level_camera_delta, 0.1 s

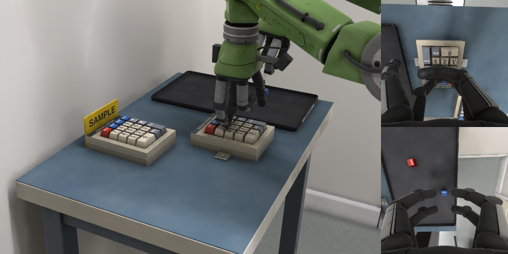R 177 390 1088, -13 99 6, 44 0 90, 24, tips 18 -20 131, 18 20 131, -18 20 130, -18 -20 131. L 92 398 839, 1 100 -1, -44 0 -90, 44, tips 18 -30 105, 18 -89 139, -18 -6 147, -18 6 147. Base. Camera 452, 1 44 90, 100 -2 0

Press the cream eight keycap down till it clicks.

R498501501500500500499t500500500i500500500m500500500r500500500 L492490490499500498501t500500497i500500500m500506498r500493498 B500500500
